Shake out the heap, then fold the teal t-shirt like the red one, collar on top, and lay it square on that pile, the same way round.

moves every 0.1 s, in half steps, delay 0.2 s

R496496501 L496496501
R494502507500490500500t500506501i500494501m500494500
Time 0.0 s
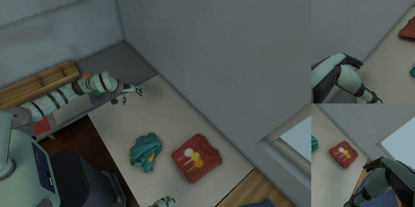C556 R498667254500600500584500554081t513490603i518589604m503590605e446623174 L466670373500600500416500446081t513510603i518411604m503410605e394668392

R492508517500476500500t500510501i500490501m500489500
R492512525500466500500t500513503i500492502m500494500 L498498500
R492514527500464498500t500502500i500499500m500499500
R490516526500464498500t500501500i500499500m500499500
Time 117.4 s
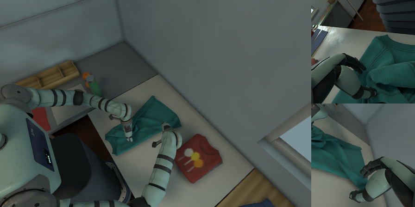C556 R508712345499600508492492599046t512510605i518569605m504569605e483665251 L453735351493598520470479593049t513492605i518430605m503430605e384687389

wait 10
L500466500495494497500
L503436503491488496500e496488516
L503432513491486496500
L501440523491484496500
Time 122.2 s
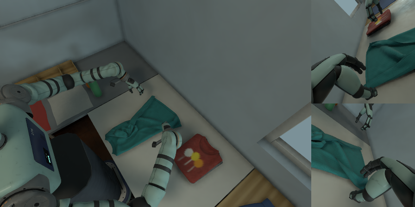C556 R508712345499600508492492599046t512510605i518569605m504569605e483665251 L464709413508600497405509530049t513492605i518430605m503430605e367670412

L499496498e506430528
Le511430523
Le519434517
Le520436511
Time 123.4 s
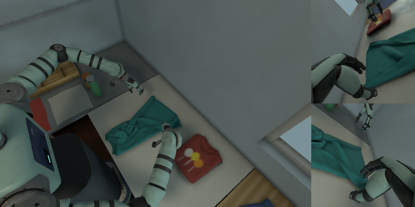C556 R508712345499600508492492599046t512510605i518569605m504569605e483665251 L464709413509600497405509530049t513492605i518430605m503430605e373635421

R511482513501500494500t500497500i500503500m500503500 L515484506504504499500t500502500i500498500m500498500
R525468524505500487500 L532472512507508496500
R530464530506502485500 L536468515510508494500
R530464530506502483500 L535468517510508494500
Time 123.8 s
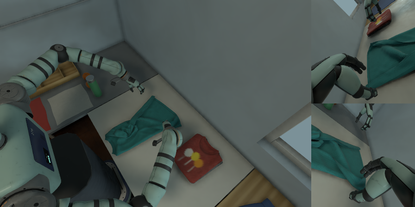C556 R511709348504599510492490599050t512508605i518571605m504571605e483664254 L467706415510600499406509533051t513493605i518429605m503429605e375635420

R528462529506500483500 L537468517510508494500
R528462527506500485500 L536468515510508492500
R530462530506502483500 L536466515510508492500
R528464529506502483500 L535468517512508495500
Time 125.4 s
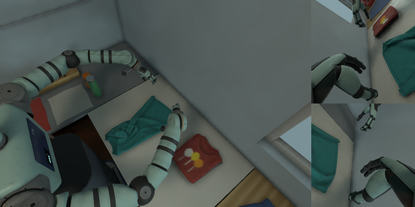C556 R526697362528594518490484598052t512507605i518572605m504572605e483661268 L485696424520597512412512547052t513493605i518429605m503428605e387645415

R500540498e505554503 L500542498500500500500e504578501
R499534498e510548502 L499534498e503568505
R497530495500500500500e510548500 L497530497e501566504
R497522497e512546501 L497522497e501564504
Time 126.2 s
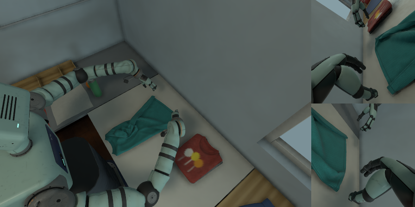C556 R526711363529594518490485598052t512507605i518572605m504572605e488681266 L485711424520597513412512547052t513493605i518429605m503428605e385673418

hold
hold
R505518505494494501500i500499500 L502516509499504506500t500503500i500496500m500497500
R511534513489488502500t501505500i500496500m500498500 L502534517497508512500
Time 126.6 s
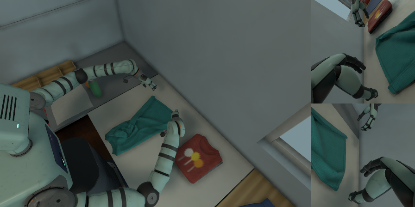C556 R526710362529594518490484598052t512507605i518572605m504572605e487681266 L485710424520597513412512547052t513493605i518429605m503428605e385673417

R515540514487486501500t500502500i500498500 L502540519499508514500m500497500
R514538512486488499500t500503500i500498500 L499538520499508512500
R512536511486488499500t500509499i499494499m500496499 L500534518499508512500
R510534511488488499500t500502500i500498500m500499500 L498532516499508512500
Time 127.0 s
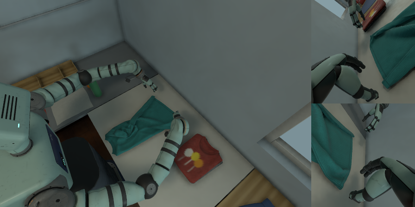C556 R529719365527596511481494598047t513510605i518569605m504570605e485679276 L485719429512599510415505552058t513496605i518425605m503425605e393674413

R503520505492492500500t500499500i500501500 L498518508
R498504500t500496500
L497496497502500500500
hold
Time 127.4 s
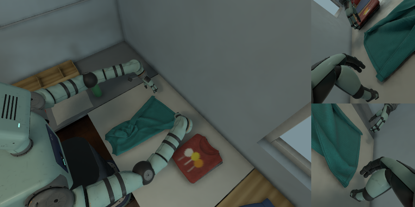C556 R531725367526596507474500597044t513512605i518568605m504569605e482676285 L486724431507599509417501555058t513496605i518425605m503425605e400673409

hold
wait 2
L497496495
R495494495 L495496495
hold
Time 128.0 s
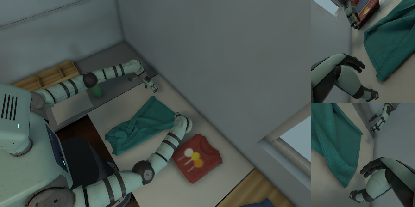C556 R531725367526596507475500597046t513510604i518568605m504569605e482676285 L486724431507599509417501555058t513496605i518425605m503425605e400673409

hold
hold
R497504497e496510509 L497504495e510510492
R497522497e496536509 L497520495500500502500e510540492
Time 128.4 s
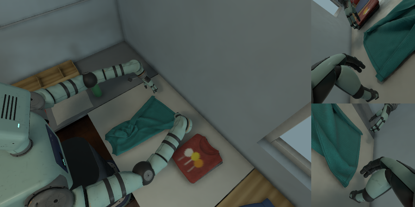C556 R531724367526596507475500597046t513510604i518568605m504569605e483676284 L485724431507599509417501555058t513496605i518425605m503425605e400673409

R497538497e501562506 L497538495e509566496
R500544498e503572503 L498544500e504576501
R500532500e508568500 L500532500e501572506
R497514497e509554498 L499514498e501556506
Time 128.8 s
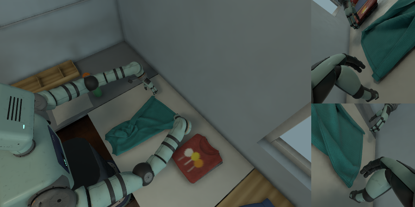C556 R531731367526596507475500597046t513510604i518568605m504569605e483688285 L485731431506599509417500555058t513496605i518425605m503425605e400686409

R497494495e504524501 L497494497502500499500e504526501
Re499498506 Le505502495
hold
L497498495
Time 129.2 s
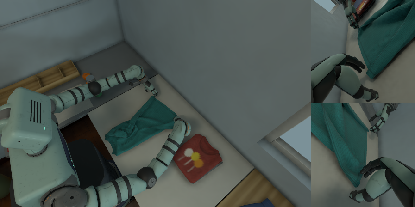C556 R531734367526596507475500597046t513510604i518568605m504569605e484696283 L485734431506599510417500555058t513496605i518425605m503425605e399694410

hold
R498500500 L501500496498500500500
R496504499 L501502488496500501500
R494506499 L503502480495500503500
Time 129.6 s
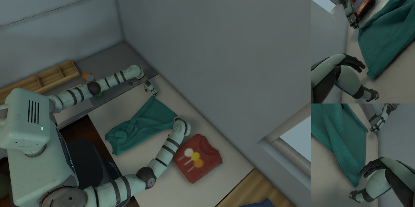C556 R531734367526596507475500597046t513510604i518568605m504569605e484696284 L485734431506599510417500555058t513496605i518425605m503425605e399694410

R493508496500500502500 L503502478495500503500
R495512497 L502506482495500503500
R496516499500502502500 L501512488
R496518499500502502500 L499516494498500501500
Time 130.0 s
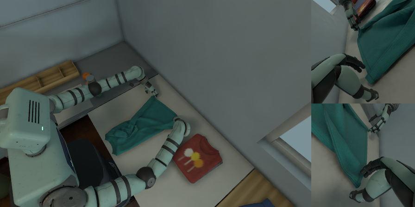C556 R530737367525597507475500597046t513510604i518568605m504569605e483697284 L486735427505600506417500555058t513496605i518425605m503425605e401694408

R494518499500500502500 L497518497
R495514497 L497514497
R497506497 L497506497500500502500
hold
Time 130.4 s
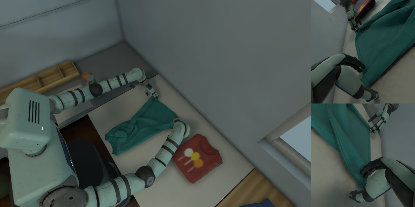C556 R530741367524597506475500597046t513510604i518568605m504569605e482697285 L487740426503600504417501555058t513496605i518425605m503425605e402695407

R499502496500500502500 L499498496500500500500
hold
hold
Ri501500501
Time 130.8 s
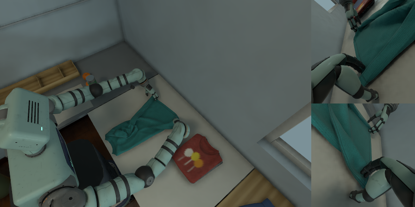C556 R530741367523597507475499597046t513510604i517569605m504569605e482697285 L486740426503600504417500555058t513496605i518425605m503425605e402694407

L498496500
L500496500
hold
hold
Rt500501500i501499500m500499500 L496496499i500501500m500501500
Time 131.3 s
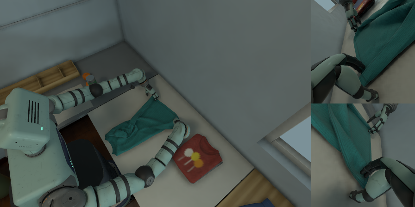C556 R530741367523597507475499597045t513510604i517568606m504569605e482697285 L487740426503600504417500555058t513496605i518425605m503425605e403694406

Rt500505500i501495500m500495500 L493496502t500496500i500505500m500505500
Ri500495500 L493496502
Rt500505500m500495500 L493496502i500505500m500505500
Rt500504500i500495500m500495500 L493496502498500501500t500497500i500505500m500505500
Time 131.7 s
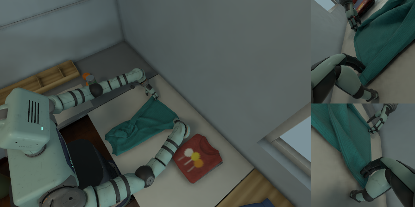C556 R530741367523597507475499597040t513514604i517567606m504565605e482697285 L486740427503600504417500555052t513494605i518428605m503429605e402694407

Rt500504500i501495500m500495500 L494496501t500497500i500505500m500505500
Rt500504500i501494500m500495500 L494496501t500497500i500505500m500505500
Rt500504500i501494500m500495500 L493496502t500496500i500505500m500505500
Rt500504500i500494500m500495500 L493496502t500496500i500505500m500506500
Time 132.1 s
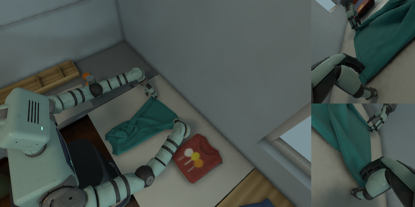C556 R529741367523597507475499597031t513518604i517564606m504559605e482697285 L485740428502600503417500555044t513490605i518434605m503434606e402694407

Rt500504500i500494500m500495500 L493496502t500496500i500505500m500505500
Rt500504500i500493500m500495500 Lt500495500i500505500m500506500
Rt500504500i500493499m500495500 Lt500495500i500505500m500506500
Rt500504500i501492499m500495500 Lt500495500i500505500m500506500
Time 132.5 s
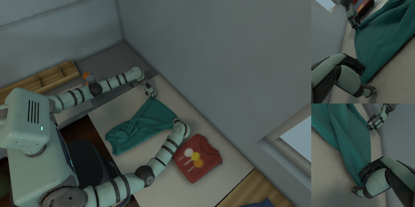C556 R529741367523597507475499597022t513522605i517560606m504553605e482697285 L484740429502600503417500555033t513486605i518440605m503441606e401694408

R499504496t500504500i501493500m500495500 Lt500495500i500505500m500506500
Rt500504500m500495500 Lt500494500i500505500m500506500
Rt500505500i500494500m500495500 Lt500494500i500505500m500506500
Rt500505500i500493500m500495500 Lt500494500i500505500m500506500
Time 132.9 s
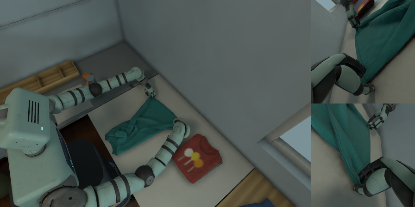C556 R529741367523597507475499597011t513527605i518554606m504547605e482697286 L484740429502600503417500555020t513480605i518446605m503448606e401694408

Rt500505500m500495500 Lt500494500i500505500m500506500
Rt499505500i500499499m500494500 Lt500494500i500506500m500506500
Rt499505500m500495500 Lt500494500i500506500m500506500
Rt500506500 Lt500494499i500506499m500506499
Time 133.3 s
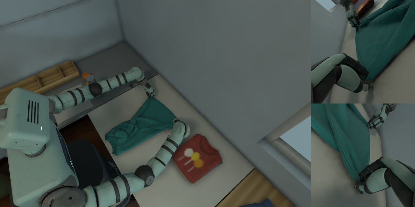C556 R529741367523597507475499597001t513532605i518549606m504542606e482697286 L484740429502600503417500555007t513473605i518452606m503455606e402694408

Rt500508499 Lt500493499i500506499m500505499
Ri500499500m500496498 Lt499493499i500506498m500504499
Rt500511496i500495499m500494497 Lt499498499
Rt501517493i500491497m501491495 Lt500493498i499504499m501504498
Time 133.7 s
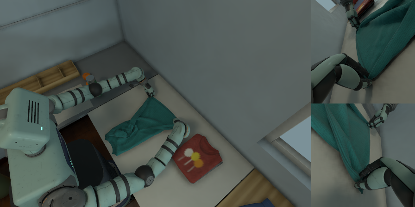C556 R529741367523597507475499597000t513533606i518550605m503542607e482697286 L484740429502600503417500555000t513470605i519456606m503459607e402694408

Rt501520491i500489496m501490494 Lt501486496i498507498m501507497
Lt502480493i498511496m501508496
Rm499490495 Lt502479492i498512495
Rt500518492 L497498497t502478492i498512495
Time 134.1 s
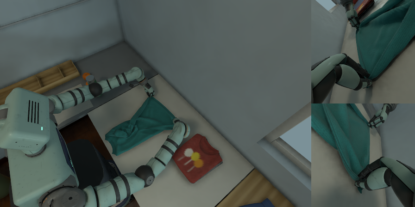C556 R530741367523597507475499597000t515535605i518547604m505542607e482697286 L484740429502600503417500555000t513471606i518458606m503460606e402694408

hold
Rm500491495 Lm501508496
Li502512495
hold
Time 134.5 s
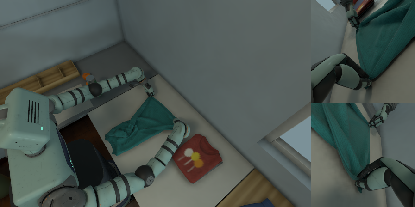C556 R530741367523597507475499597000t515536605i518547604m504540606e482697286 L484740429502600503417500555000t512470605i514458605m503460606e401694408

hold
hold
R499502496 L500496498
R505500497499498496500 L508494500505504497500
R511496498502498492500 L514492503510506492500
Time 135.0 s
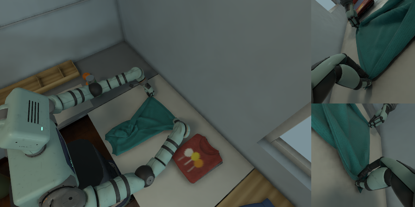C556 R530741367523597507475499597000t515536605i518547604m503537605e482697286 L484740429502600503417500555000t512470606i515458605m505460607e402694408

R513492499502498492500 L517490506513506491500
R513490499502498492500 L518490504514508491500
R513488499502496490500 L518490504515508489500
R513488499502496490500 L516490504513508489500
